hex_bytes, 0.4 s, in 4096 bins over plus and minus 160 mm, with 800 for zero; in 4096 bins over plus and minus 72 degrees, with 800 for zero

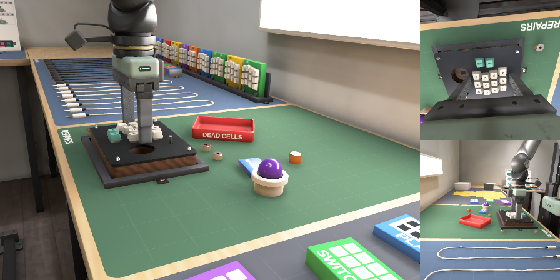R -119 193 596, 0 100 -1, -45 1 89, 88. Base. Camera 235, 1 34 94, 100 -3 0

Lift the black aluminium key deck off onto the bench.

7F98038037F87F5802699800800800
